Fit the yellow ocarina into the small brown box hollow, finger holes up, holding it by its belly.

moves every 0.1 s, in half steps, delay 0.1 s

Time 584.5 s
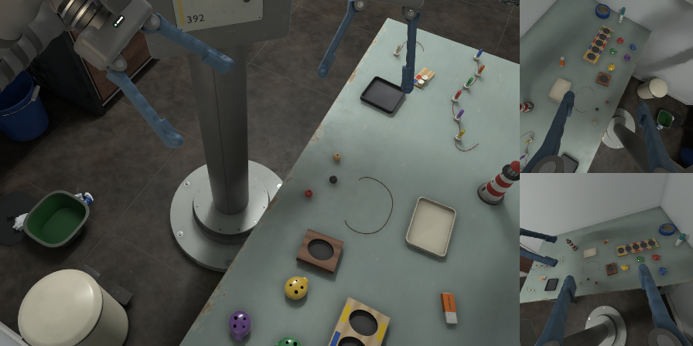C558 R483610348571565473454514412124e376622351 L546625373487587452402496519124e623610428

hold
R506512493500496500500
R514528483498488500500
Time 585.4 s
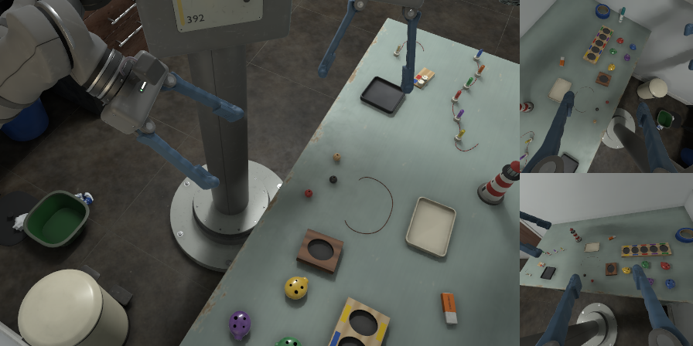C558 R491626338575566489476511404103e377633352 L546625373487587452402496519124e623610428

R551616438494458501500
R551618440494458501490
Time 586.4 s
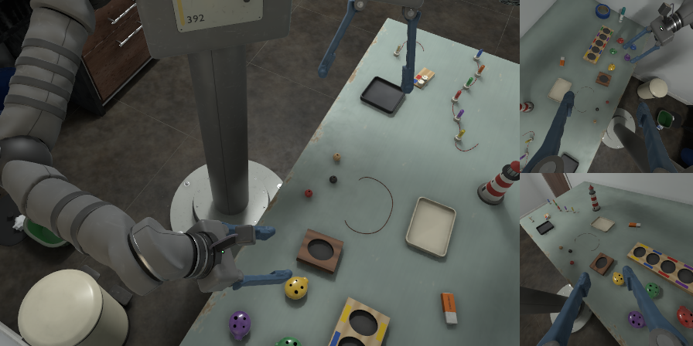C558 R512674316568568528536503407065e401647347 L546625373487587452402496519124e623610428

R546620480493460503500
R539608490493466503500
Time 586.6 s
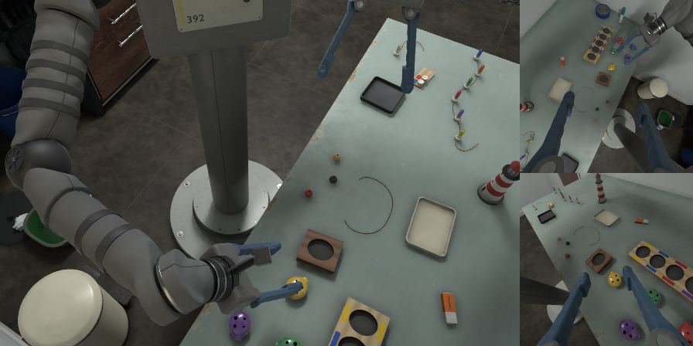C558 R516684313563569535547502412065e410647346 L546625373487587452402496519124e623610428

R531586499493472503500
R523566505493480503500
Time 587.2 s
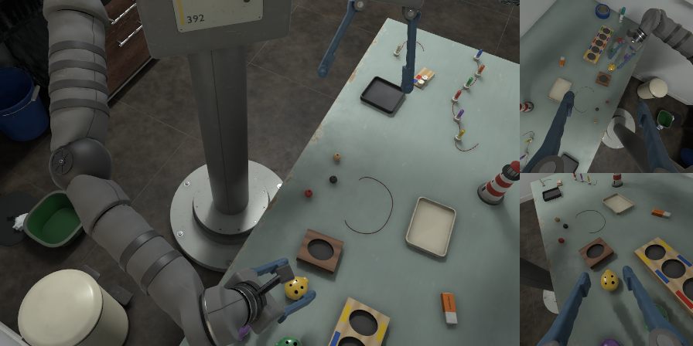C558 R522700313556570544562500421065e428646345 L546625373487587452402496519124e623610428

hold
R502502500
R507518504500502500500
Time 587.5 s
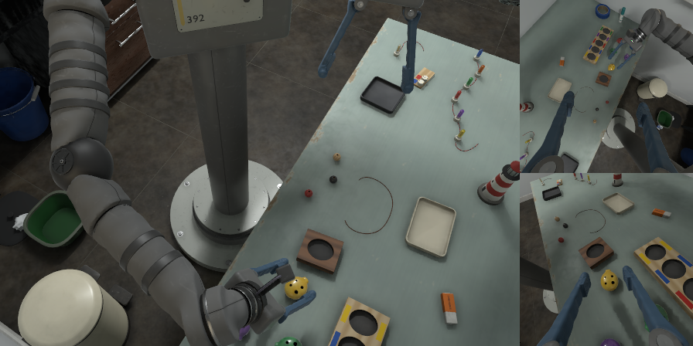C558 R522700313556571544562500421065e428646345 L546625373487587452402496519124e623610428

R515536507
R517548508500502502500
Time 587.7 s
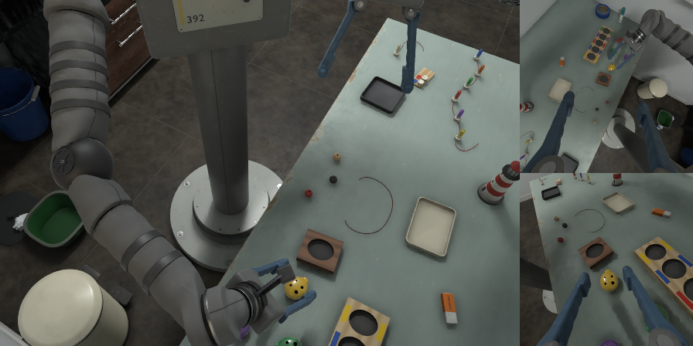C558 R522701314556571544561500421065e429646345 L546625373487587452402496519124e623610428

R515550507
R509542504
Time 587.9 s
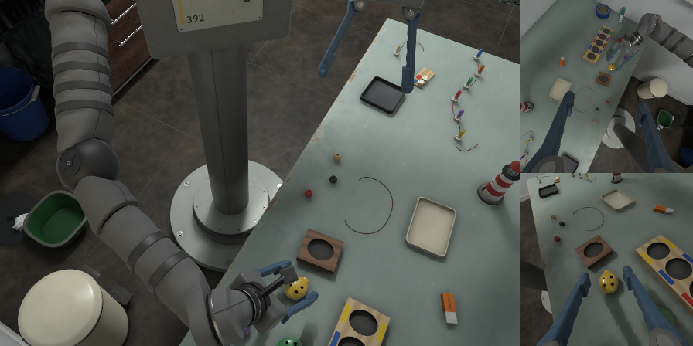C558 R524705314556571543561500421065e430648346 L546625373487587452402496519124e623610428

R505532503500502500500
R504520501
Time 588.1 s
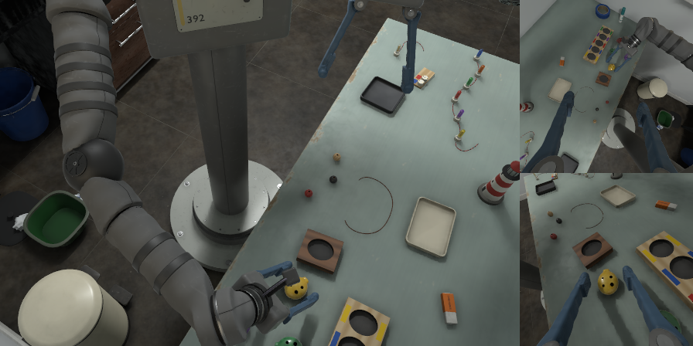C558 R524708315556571543561500421065e432649347 L546625373487587452402496519124e623610428

R502510500
hold
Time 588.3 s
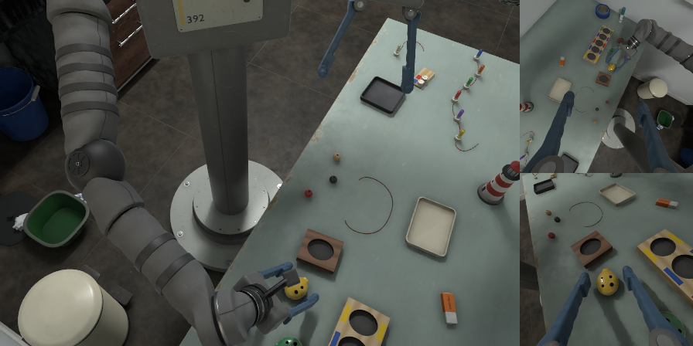C558 R525710315556571543561500420065e432650347 L546625373487587452402496519124e623610428

R500500500498500500472
hold
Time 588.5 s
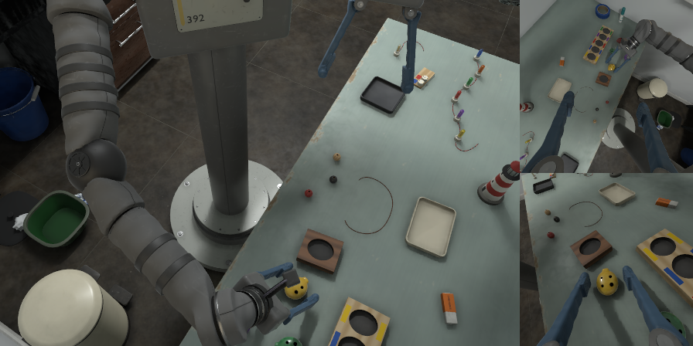C558 R525710315556571543561500420065e433650348 L546625373487587452402496519124e623610428

hold
R500500500500500500500
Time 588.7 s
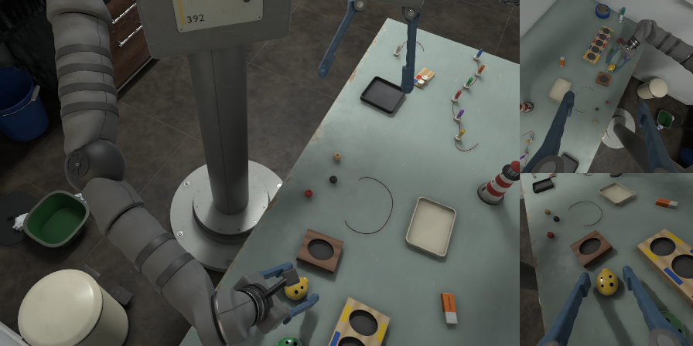C558 R525710315556571542561500420060e432650348 L546625373487587452402496520124e623610428

hold
hold
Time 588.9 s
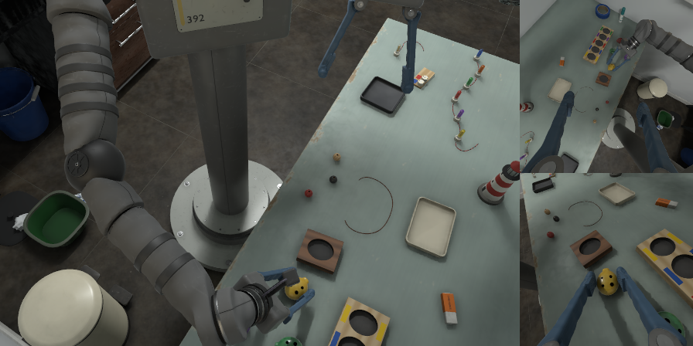C558 R525710315556571542561500420041e432651348 L546625373487587452402496519124e623610428

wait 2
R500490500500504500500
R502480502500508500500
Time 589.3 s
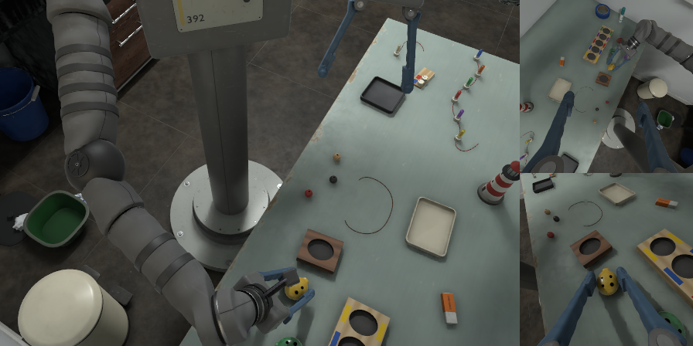C558 R525710315556571542560500420041e432651348 L546625373487587452402496519124e623610428

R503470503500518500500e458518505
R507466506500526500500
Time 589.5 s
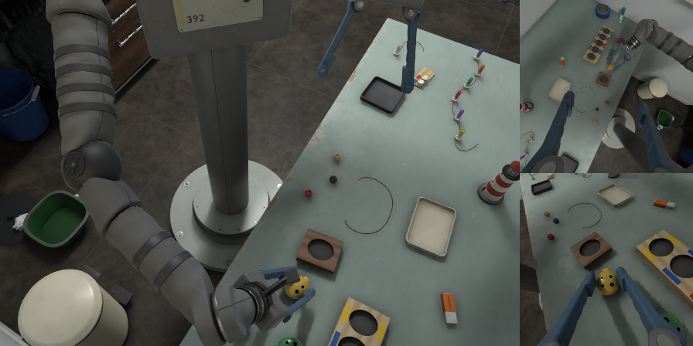C558 R525708315557571541559500419041e431651347 L546625373487587452402496520124e623610428

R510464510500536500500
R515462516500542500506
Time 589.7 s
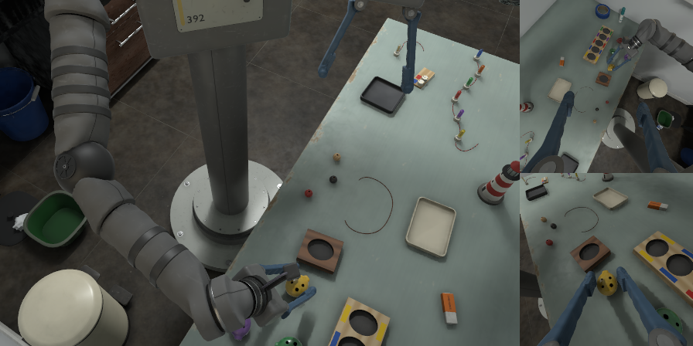C558 R526706315560572536552500415042e427653348 L546625373487587452402496520124e623610428

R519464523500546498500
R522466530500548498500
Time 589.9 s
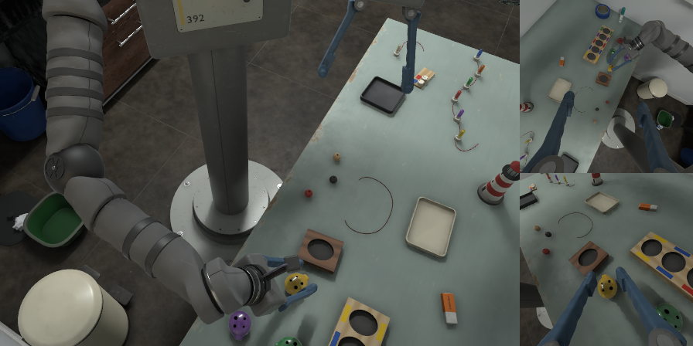C558 R527703317563572529542500409037e421655349 L546625373486587452402496520124e623610428

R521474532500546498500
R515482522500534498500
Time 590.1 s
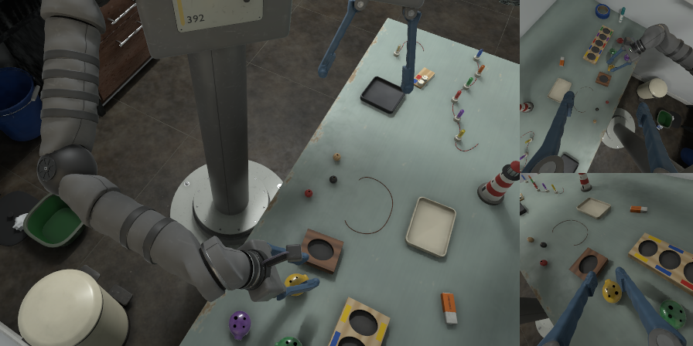C558 R529700319567572520529500404038e416658351 L546625373486587452402495520124e623610428

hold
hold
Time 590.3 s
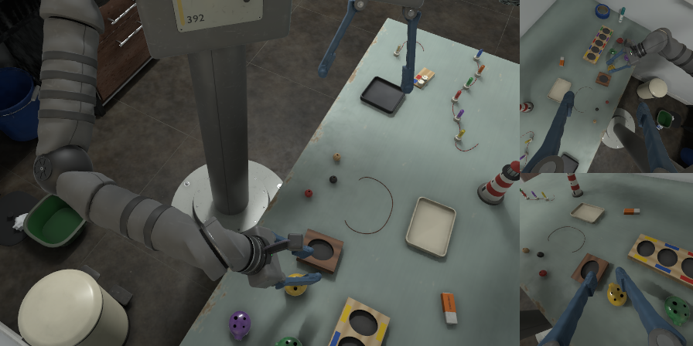C558 R530699321568572513520499402038e413661353 L546625373486587452402495520124e623610428

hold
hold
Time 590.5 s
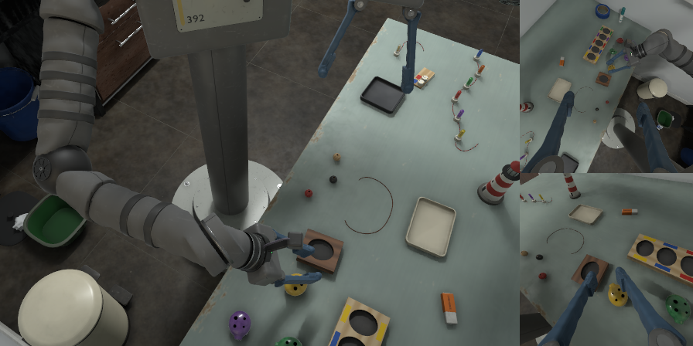C558 R530699321569571512518500402038e412661353 L546625373487587452402496519124e623610428

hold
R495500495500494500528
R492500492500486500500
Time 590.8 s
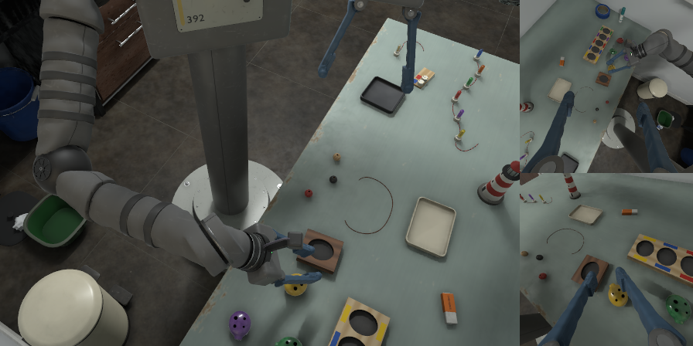C558 R530699321569571512518500402038e412662353 L546625373487587452402496519124e623610428

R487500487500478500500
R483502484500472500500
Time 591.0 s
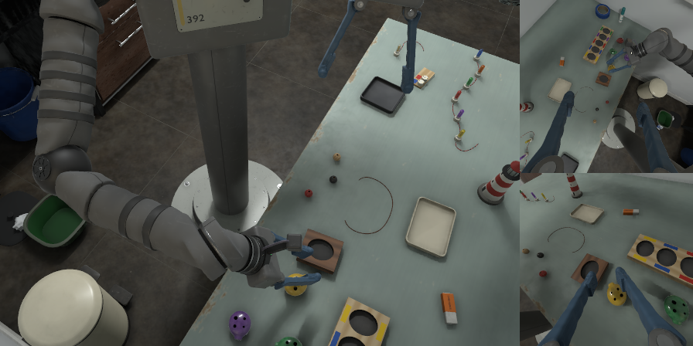C558 R529699320568571515522500402039e413661353 L546625373487587452402496519124e623610428

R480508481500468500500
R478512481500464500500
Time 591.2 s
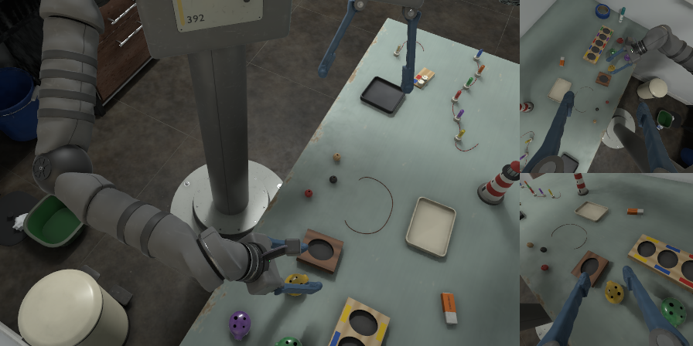C558 R528699319567571521530500405066e414659351 L546625373487587452402496519124e623610428

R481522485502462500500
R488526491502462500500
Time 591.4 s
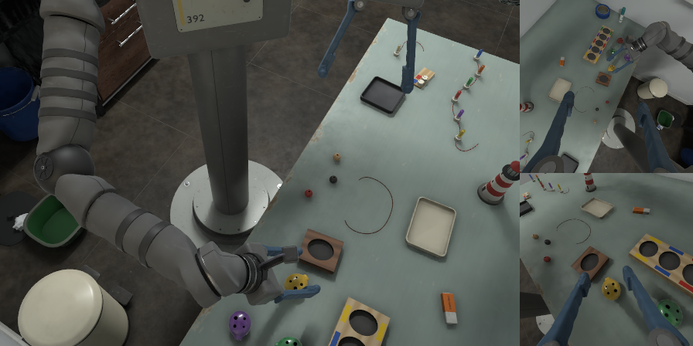C558 R526700317565571527539500408066e416656350 L546625373487587452402496519124e623610428

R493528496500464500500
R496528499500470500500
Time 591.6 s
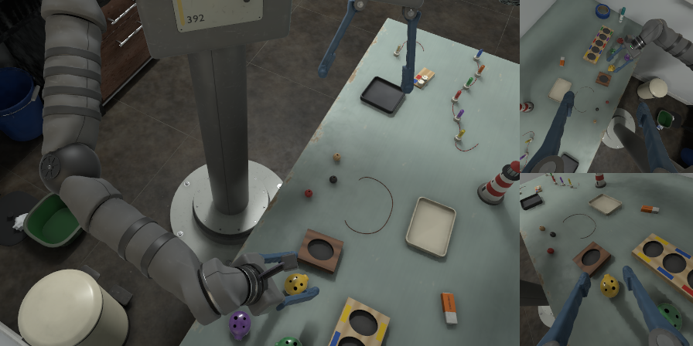C558 R525702317561571534549500413066e420654348 L546625373487587452402496519124e623610428

R496532499500480500500
R498538500500488500500
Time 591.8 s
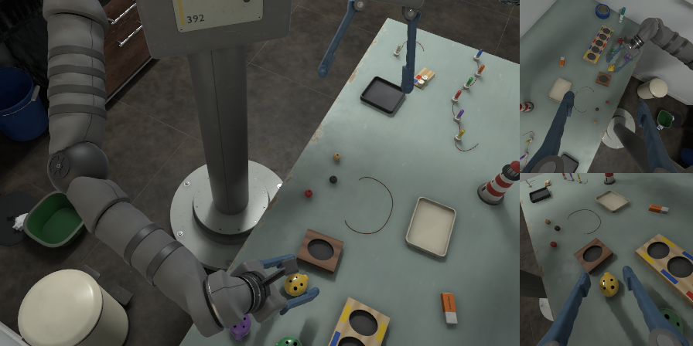C558 R525705317558571540556500417066e424652347 L546625373487587452402496519124e623610428

R498534500
R500528500
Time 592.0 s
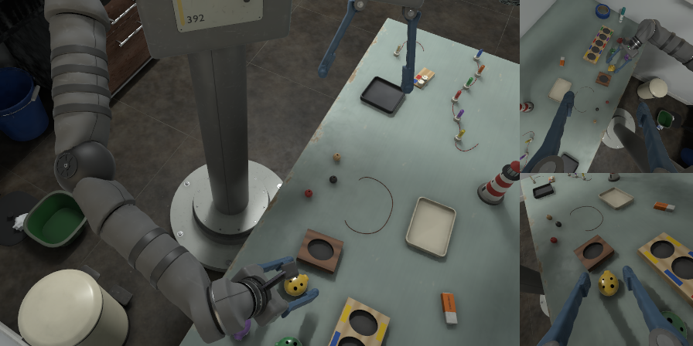C558 R525708317557571541558500419066e427651347 L546625373487587452402496519124e623610428

R500518500
hold
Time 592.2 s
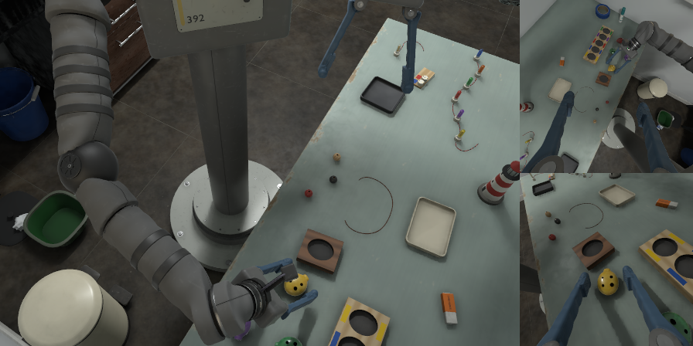C558 R525710317557571542559500419066e429652348 L546625373487587452402496519124e623610428

hold
R500502500500500500472
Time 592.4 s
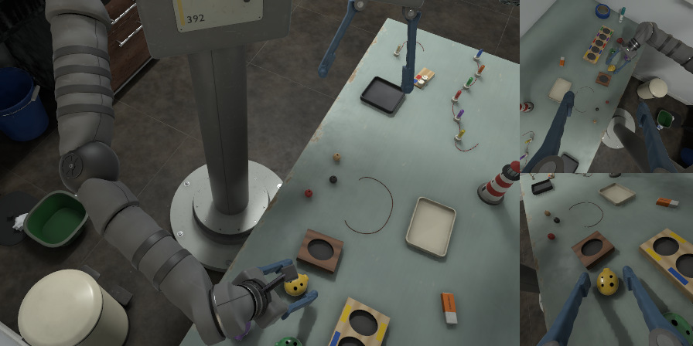C558 R525710317557571542559500419066e429652348 L546625373487587452402496519124e623610428

R500500500
hold
hold
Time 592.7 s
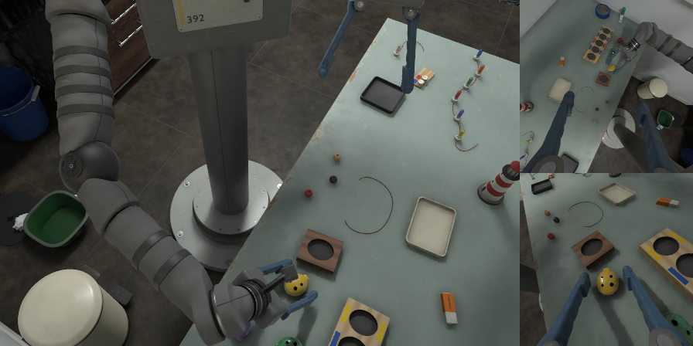C558 R525711317557571542559500419066e429652348 L546625373487587452402496519124e623610428

hold
hold
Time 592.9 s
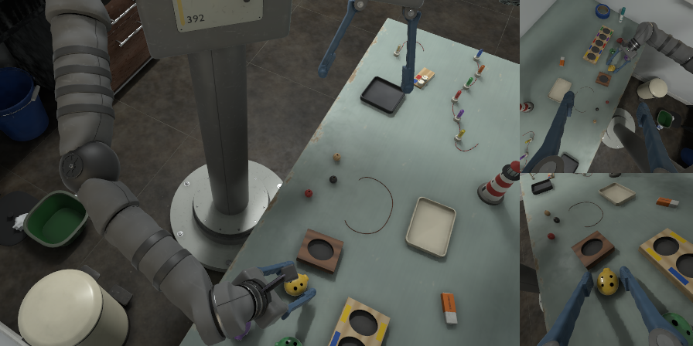C558 R525711317557571542559500419043e429652348 L546625373487587452402496519124e623610428

hold
hold
R500500500500500500495
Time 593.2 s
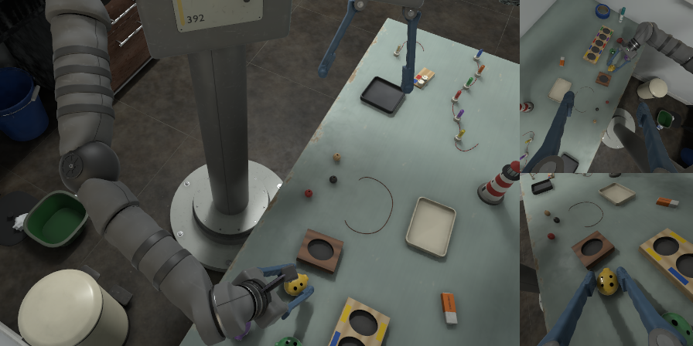C558 R525711317557571542559500419042e429652348 L546625373487587452402496519124e623610428

hold
hold
R502490500500504500500
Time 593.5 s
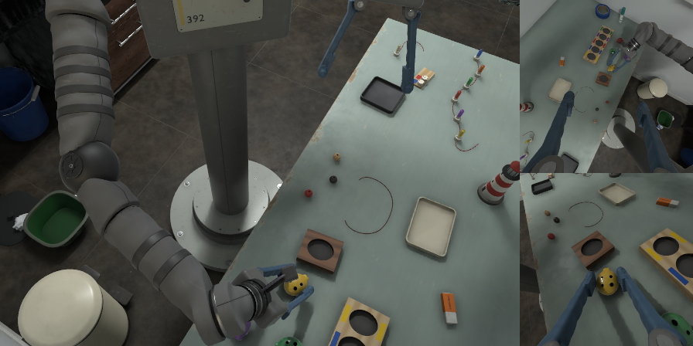C558 R525711317557571542559500419042e429652348 L546625373487587452402496519124e623610428

R502478500500510500500
R503468503500518500500
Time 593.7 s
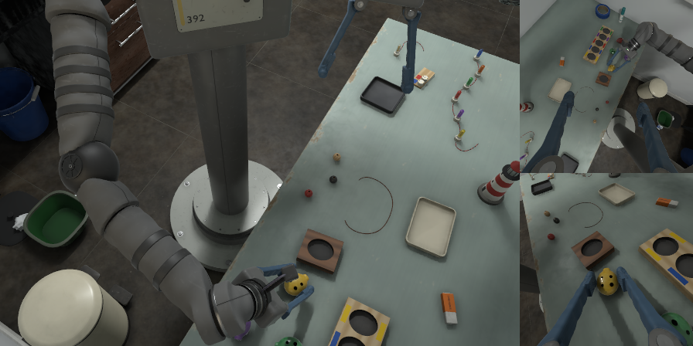C558 R525710317557571541558500419042e429652348 L546625373487587452402496519124e623610428

R506464508500528500500
R513462513500538500500
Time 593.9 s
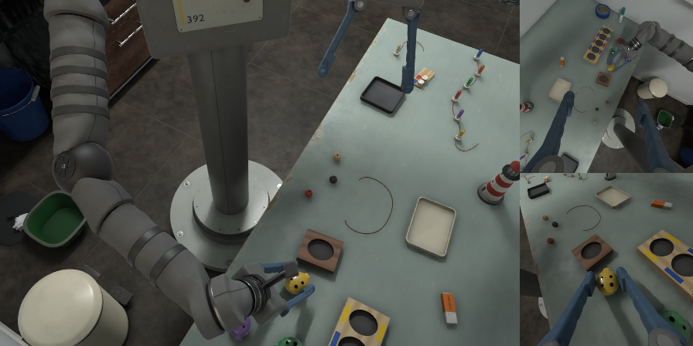C558 R525707317559571538554500416042e426653348 L546625373487587452402496520124e623610428

R518458519500546498500
R523460526500548498500e441542525
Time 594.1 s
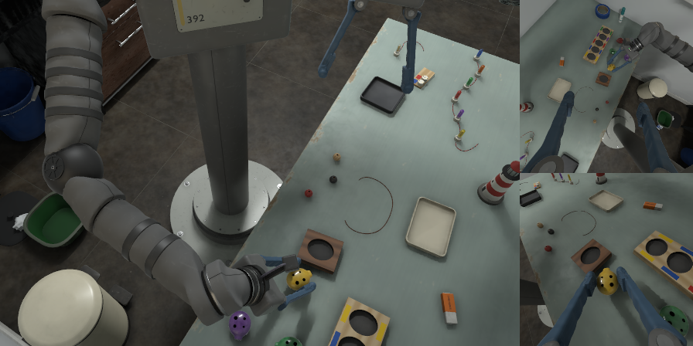C558 R526704318563572531544500410042e421655349 L546625373487587452402496520124e623610428

R526464531500550498500
R528474537500550498500
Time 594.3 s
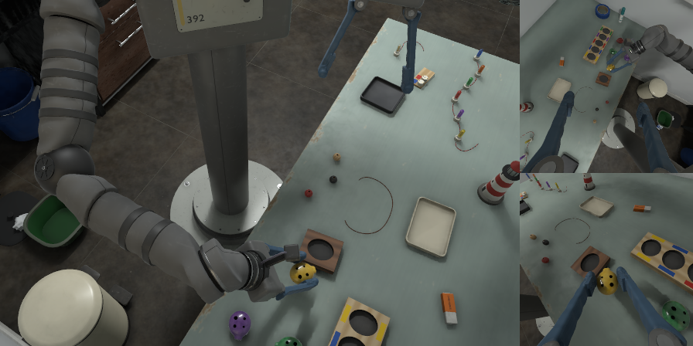C558 R528701320566571522532500405042e416657350 L546625373486587452402496520124e623610428

R530480538500552498500
R534486541500552498500
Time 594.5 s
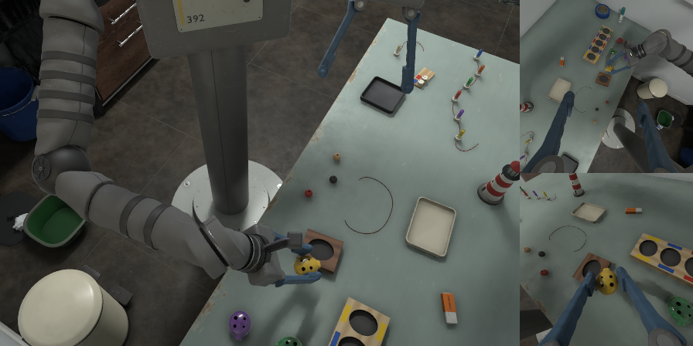C558 R530699323569572513518500402041e412661353 L546625373486587452402495520124e623610428

R534492541500552498500
R532502540500550498500
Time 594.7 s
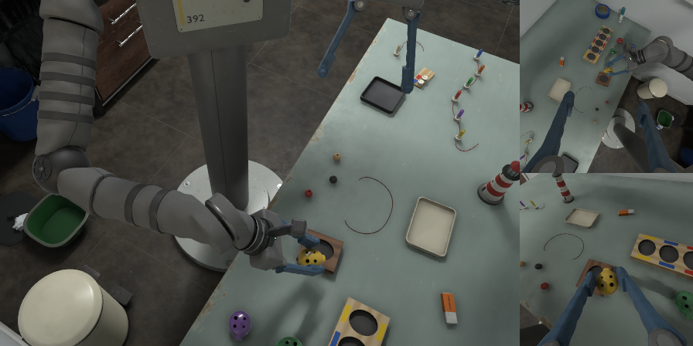C558 R533698326570571503504500400041e411664355 L546625373487587452402496520124e623610428

R530510540500550498500
R525516532500544498500
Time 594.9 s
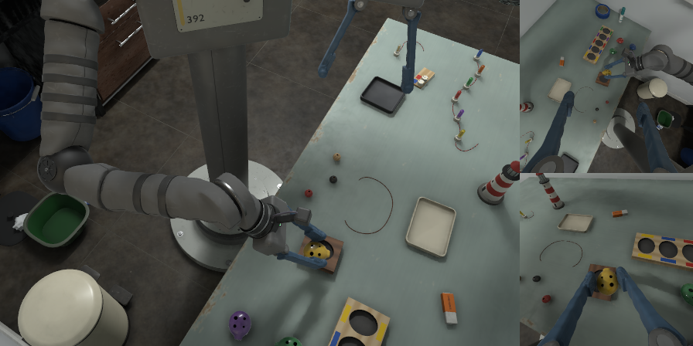C558 R535699329570571493490500400041e411667357 L546625373487587452402496520124e623610428

R521518525500538498500
R513520515500528498500
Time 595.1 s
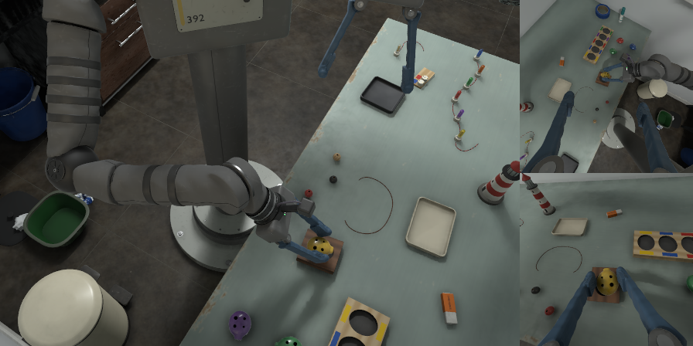C558 R537700332569571484478500402041e412670359 L546625373487587452402496519124e623610428

R506518508500518500500
R503514505500510500500
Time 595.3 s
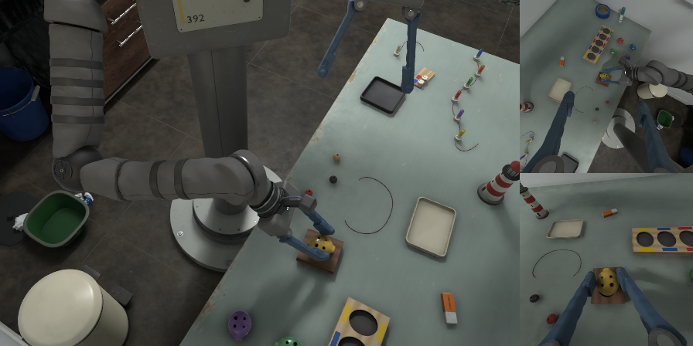C558 R538702333568571479470500404041e414673362 L546625373487587452402496519124e623610428

hold
hold
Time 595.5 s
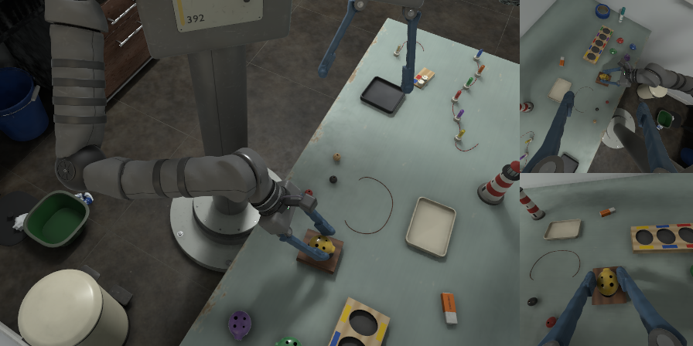C558 R539703333567571477468500405041e415674363 L546625373487587452402496519124e623610428

R500502500
hold
hold
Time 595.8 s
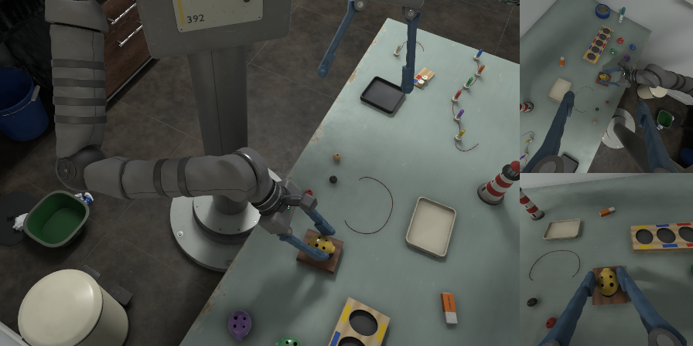C558 R539703333567571477467500405041e415675363 L546625373487587452402496519124e623610428

R500510500
R500518502
R500524502
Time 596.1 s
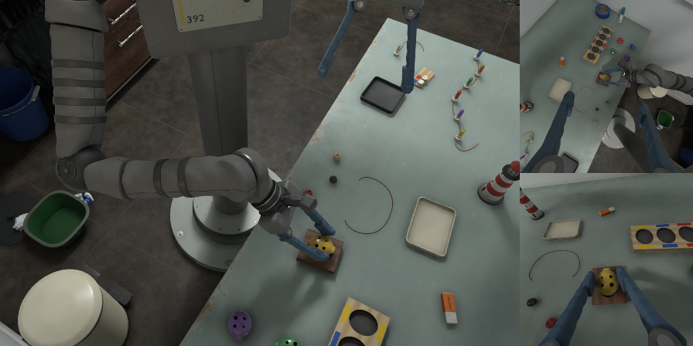C558 R539703333567571477467500405041e415675363 L546625373487587452402496519124e623610428

R500522500
R500518500
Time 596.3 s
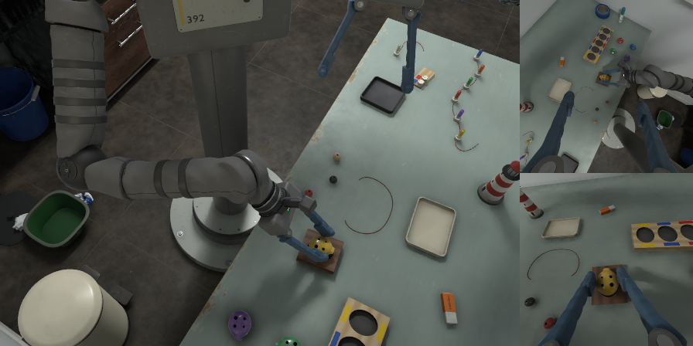C558 R539705334567571477468500405041e414675364 L546625373487587452402496519124e623610428

R500514500
hold
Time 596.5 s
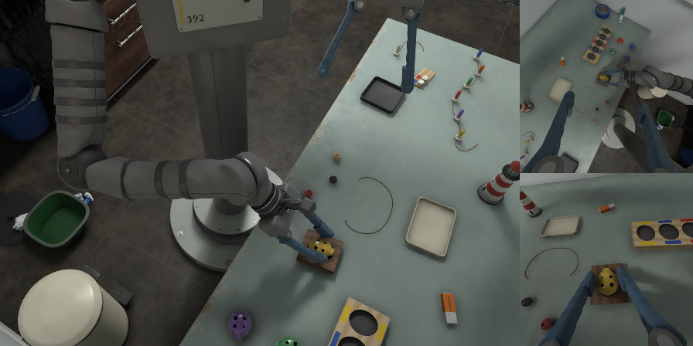C558 R539707333567571477468500405041e414676364 L546625373487587452402496519124e623610428

hold
hold
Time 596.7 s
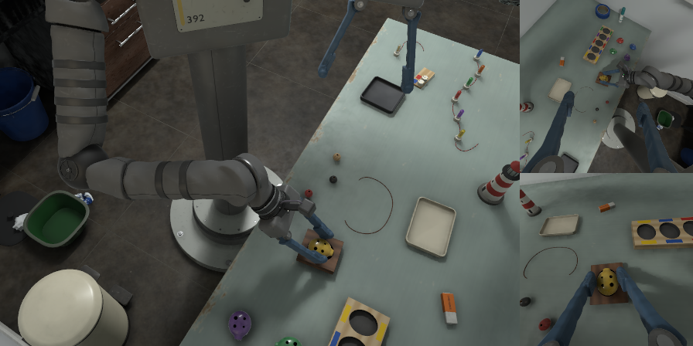C558 R539708334567571477468500405041e414676365 L546625373487587452402496519124e623610428

hold
R500500500500500500516
hold
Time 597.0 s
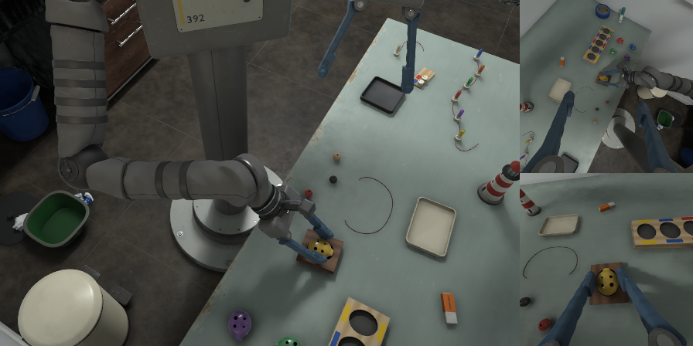C558 R539708334567571477468500405041e414676365 L546625373487587452402496519124e623610428

hold
hold
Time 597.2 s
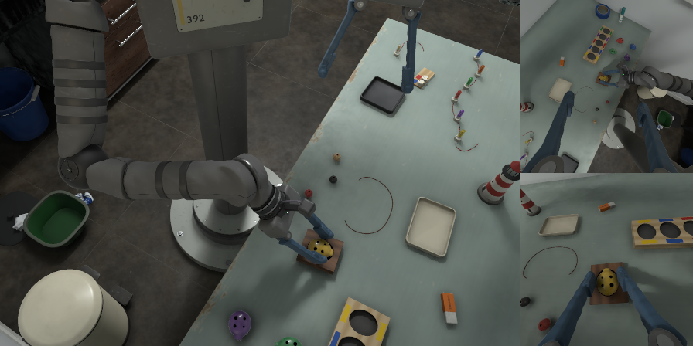C558 R539708334567571477468500405051e414677365 L546625373487587452402496519124e623610428

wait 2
R500498500
R498484500
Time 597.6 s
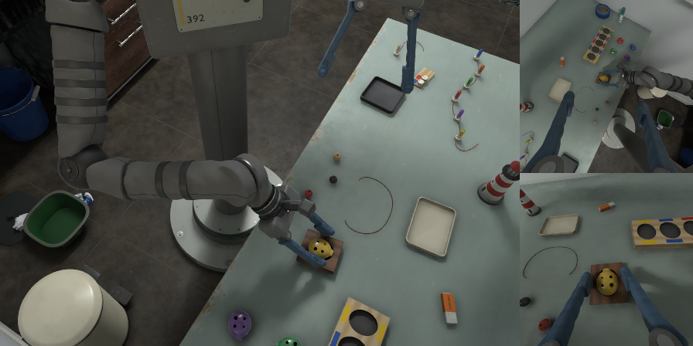C558 R539708334567571477468500405057e414677365 L546625373487587452402496519124e623610428

R493466503
R480442506
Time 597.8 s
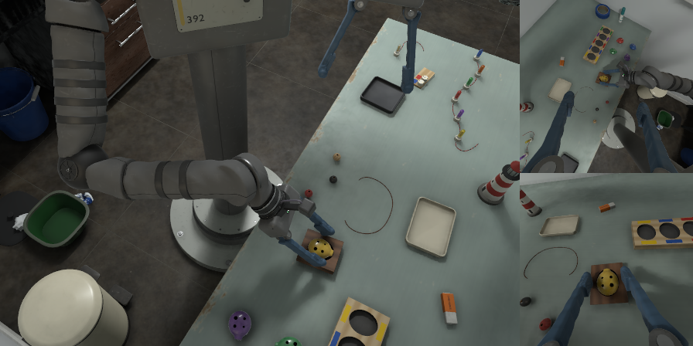C558 R539707334567571477468500405057e414676365 L546625373487587452402496519124e623610428

R467424511
R447416519
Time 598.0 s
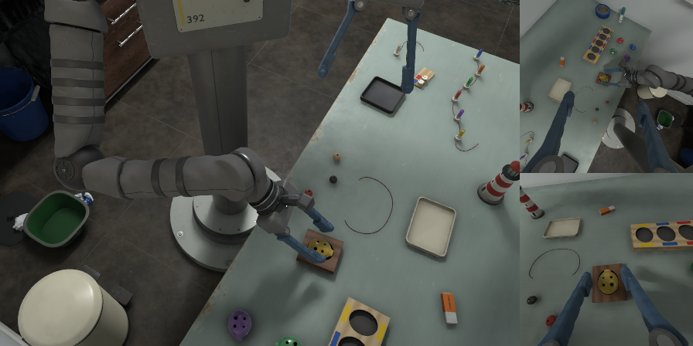C558 R537702334567571477467500405057e414675363 L546625373487587452402496520124e623610428

R433418524
R431432523e443474489
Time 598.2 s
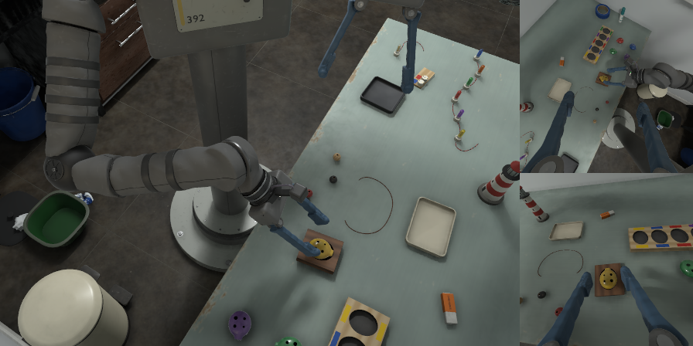C558 R533695336567570477467500405057e410672361 L546625373487587452402496520124e623610428

R442448522
R462470514
